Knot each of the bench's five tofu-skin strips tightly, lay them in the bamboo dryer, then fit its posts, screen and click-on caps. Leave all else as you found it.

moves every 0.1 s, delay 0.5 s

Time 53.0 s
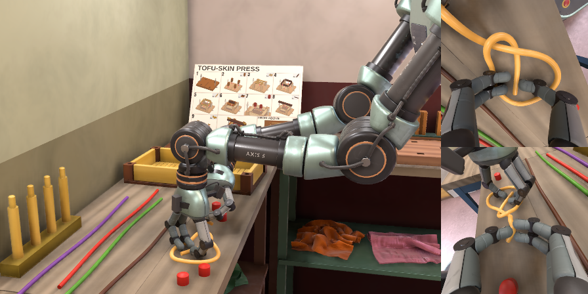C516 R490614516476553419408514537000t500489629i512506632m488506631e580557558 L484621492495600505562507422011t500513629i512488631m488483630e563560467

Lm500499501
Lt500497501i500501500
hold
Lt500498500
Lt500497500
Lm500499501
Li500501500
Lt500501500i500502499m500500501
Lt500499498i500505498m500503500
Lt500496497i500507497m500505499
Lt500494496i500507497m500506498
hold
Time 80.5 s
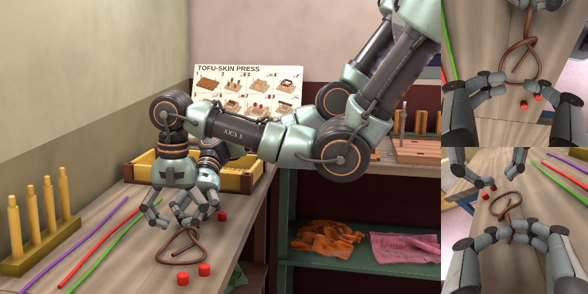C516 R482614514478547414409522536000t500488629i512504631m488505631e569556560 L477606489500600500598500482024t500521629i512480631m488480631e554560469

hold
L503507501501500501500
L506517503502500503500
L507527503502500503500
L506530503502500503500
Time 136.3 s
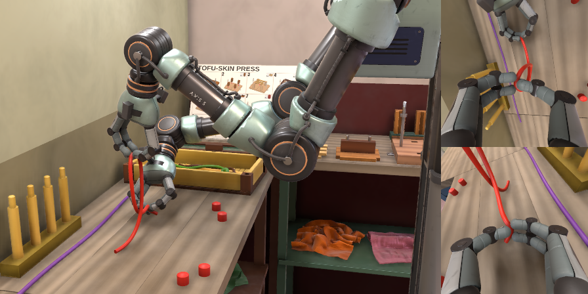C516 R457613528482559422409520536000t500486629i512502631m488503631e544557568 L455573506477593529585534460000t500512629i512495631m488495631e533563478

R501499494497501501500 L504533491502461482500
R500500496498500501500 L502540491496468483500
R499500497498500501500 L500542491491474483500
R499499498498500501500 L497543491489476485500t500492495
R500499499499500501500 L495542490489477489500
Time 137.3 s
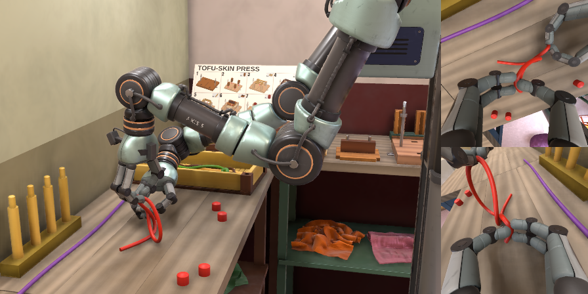C516 R457614523479548415409521535000t500486629i512502631m488503631e544557568 L458598498495600509559496581000t500512629i512495631m488495631e535564476

L486517492500494501500i500507496
L494510497t500496497i500502498m500502498
Lt500503499i500492499m500492499
Lt500508500i500486500m500486500
R502499500 L502499500500500500500t500509500i500486500m500486500
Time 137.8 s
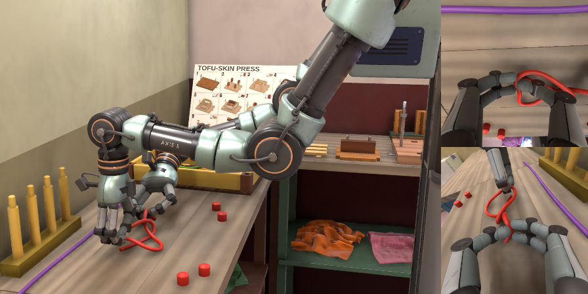C516 R457614522478546414409521535000t500486629i512502631m488503631e544557568 L447615490501600500529500596000t500512629i512495631m488495631e526560471

Lt500507501
L501499500i500496500
Lt500501500m500499500
hold
hold
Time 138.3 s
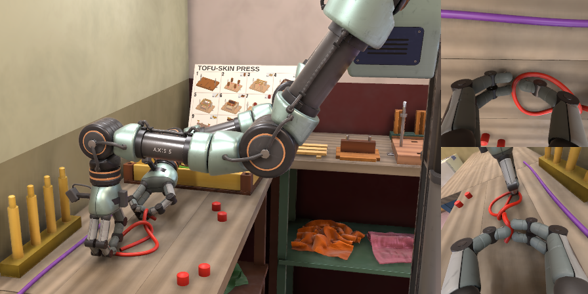C516 R457614523478547414409522535000t500486629i512502631m488503631e544557568 L444619488500600500525500597013t500517629i512486630m488486630e522559470

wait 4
L501497500
L501487500
L502477501500504500500
L505475506500518500500
L509478510500534500500
L511484512500542500500
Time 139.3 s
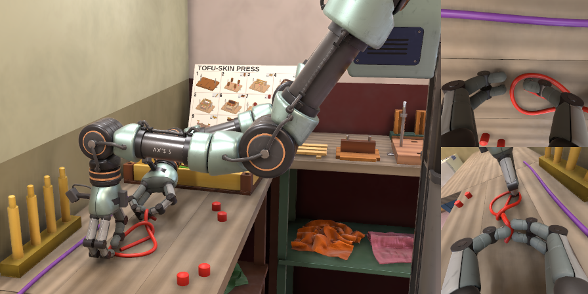C516 R457614523478547414409522535000t500486629i512502631m488503631e544557568 L444619488500600500525500597024t500521629i512480630m488480630e522559470

L511489512500544500500
L511493512500545500500
L510495511500546500500
L509496509500545500500
L507496508500545500500
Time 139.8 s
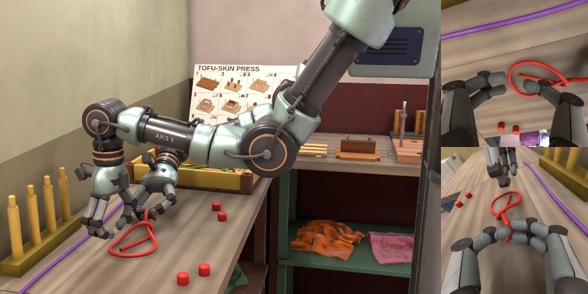C516 R457614522478547414409522535000t500486629i512502631m488503631e544557568 L447609491500600500556500583024t500521629i512480630m488480630e523559471

L505497506500545500500
R501499500 L504498504500544500500
L503498502500545500500
L502499501500542500500
L501499500500527500500
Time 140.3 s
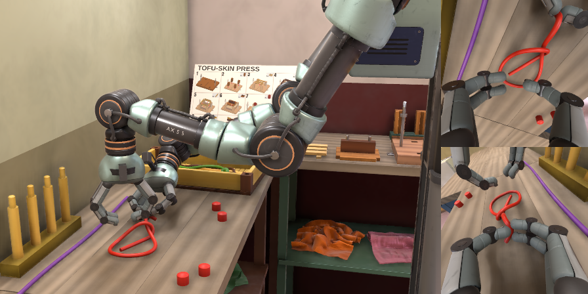C516 R457614523478547414409522535000t500486629i512502631m488503631e544557568 L451606497500600500599500516024t500521629i512480630m488480630e527560476

hold
hold
hold
L502507498501504502500
L502517496502508503500
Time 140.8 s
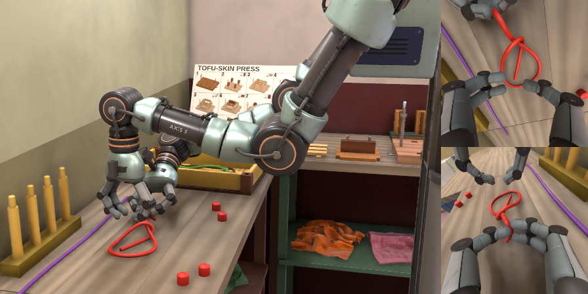C516 R457614523478547414409522535000t500486629i512502631m488503631e544557568 L452606498500600500581500442024t500521629i512480630m488480630e529560478

L503527494502509503500
L502531495502507502500
L503529497502504501500
L501521499
L501511500
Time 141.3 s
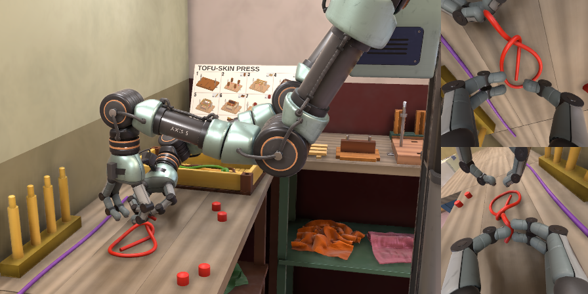C516 R457614523478546414409522535000t500486629i512502631m488503631e544557568 L453608498499600501577502436024t500521629i512480630m488480630e529561478

hold
L502505500500500500500t500494500i500505500m500504500
hold
hold
Lt500497501i500505500m500504501
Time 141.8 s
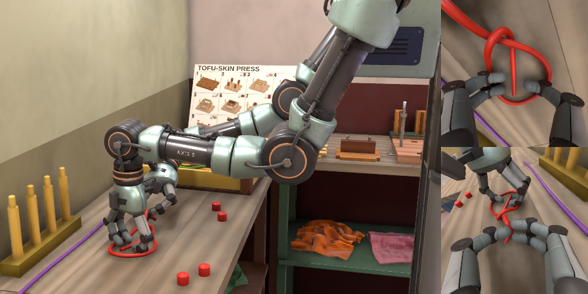C516 R457614523478547414409522535000t500486629i512502631m488503631e544557568 L453621496496600504571505430025t500522629i512480630m488480630e532563474

Lt500498501i500505500m500504501
Lt500498501i500505500
Lt500497500i500505500m500499500
Lt500497500i500505500m500499500
Lt500497500i500505499
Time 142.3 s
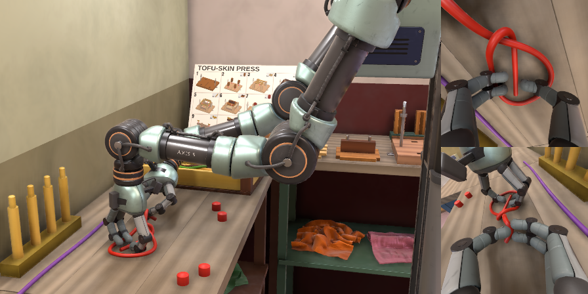C516 R457614523478546414409522535000t500486629i512502631m488503631e544556568 L452621497495600504571506430016t500516629i512483631m488483630e532563474

Lt500497501i500506500
Lt500497501i500501500
Lt500497500i500500499
Lt500497500
Lt500497500
Lt500497500
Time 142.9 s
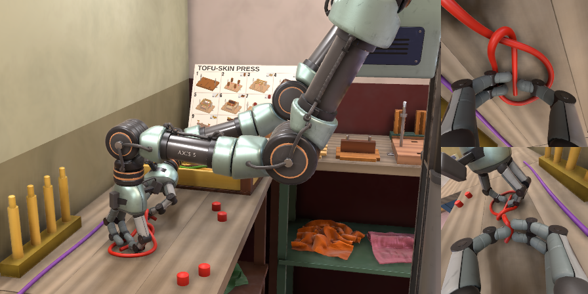C516 R457614523478546414409522535000t500486629i512502631m488503631e544556568 L452621497495600505571507430009t500512629i512488631m488483630e532563474

Lt500497500
Li500500501
Lt500497500
Lt500497500
Lt500497500m500500501
Lt500501500i500501500
Lt500499498i500503498m500502499
Lt500496496i500506497m500505498
Lt500493496i500507497m500506498
hold
Lt500494496
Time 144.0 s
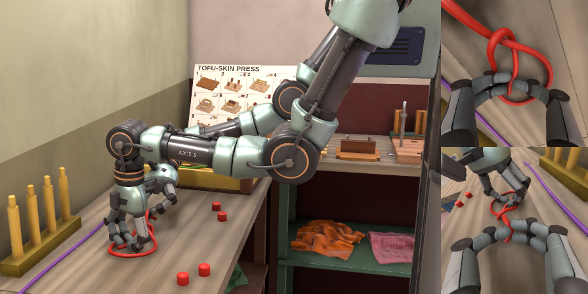C516 R457614523478546414409522535000t500486629i512502631m488503631e544556568 L453621496495600505571507430004t500506630i512487631m488482630e533563474

hold
hold
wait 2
L503499499498497499500
R501498501500500499500 L503495499498494499500
R503494508504498497500 L502491499498492500500i500507497m500504499
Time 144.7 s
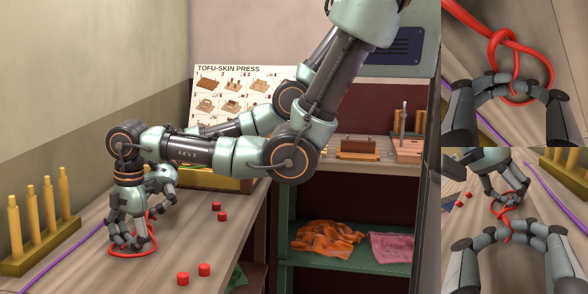C516 R457614523478546414409522535000t500486629i512502631m488503631e544556568 L453621497495600505571507430001t500505629i512488630m488485629e533563474

R506489516509497495500 L501487500498492501500t500494496
R508484525513496495500 L502483500498492501500
R510480532516495496500 L502479500499492500500
R512478536519494497500 L501478500499492500500i500507497
R512478537520495497500 L500478500500493501500
R512477538520495498500 L501477500500493501500
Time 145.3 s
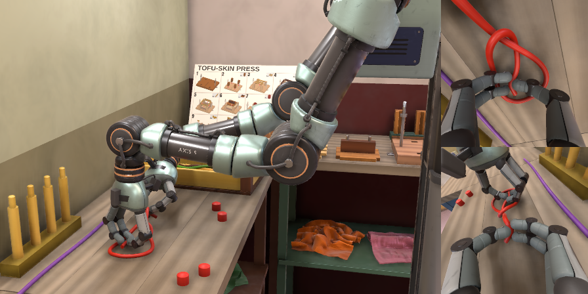C516 R458612525481551416409523535000t500486629i512502631m488503631e544557569 L453619496495600502577505436001t500505629i512488630m488486629e533563475

R512477538520494499500 L502476499501492500500
R513477538520494500500 L502475498501492500500
R513477538520495501500 L502475498500493500500
R513479538519496503500 L502478499500493500500
R513481539518496505500 L501481499500492499500
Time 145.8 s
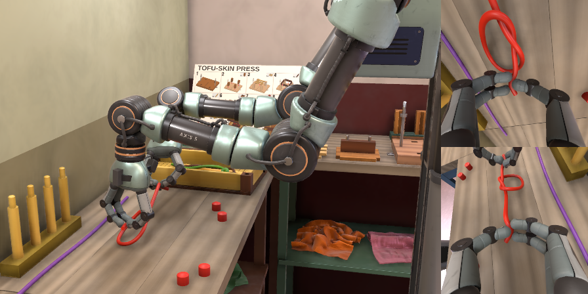C516 R463603543491576435408518534000t500486629i512502631m488503631e547559569 L453608496493600500585505447001t500505629i512488630m488486629e533563477

R513485540518497506500 L502483499500492500500
R512489540518497506500 L502484499501493502500
R511494537518497503500 L502487499503493503500
R510497532517498500500 L502490498505492504500
R507499523513499499500 L502492498503492503500
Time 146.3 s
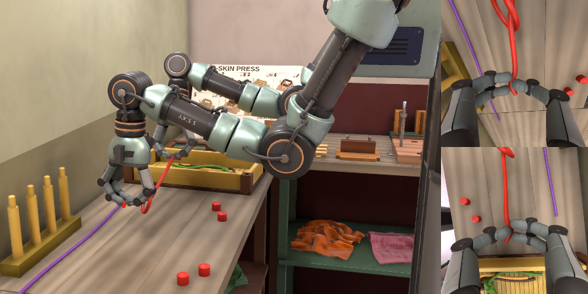C516 R469592565492593465404503530000t500486629i512502631m488503631e548559569 L454596496493600500591506460001t500505629i512488630m488486629e532562478

R505499516509499499500 L501493499501493502500
R503499509505500499500 L500495499500495501500
L500497499
hold
hold
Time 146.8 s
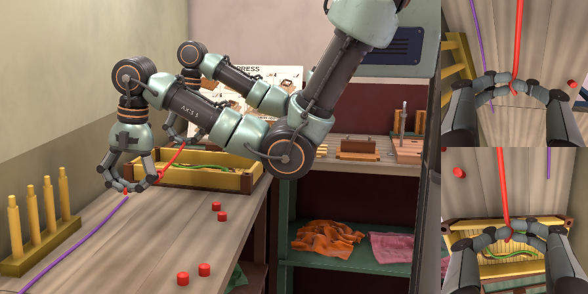C516 R474588585487599495403488523000t500486629i512502631m488503631e553562571 L454590495489599503596511474001t500505629i512488630m488486629e532562478

hold
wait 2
R502500504 L500499495500500501500
R502500506501500501500 L499499492
R502499506
L500500494499500501500
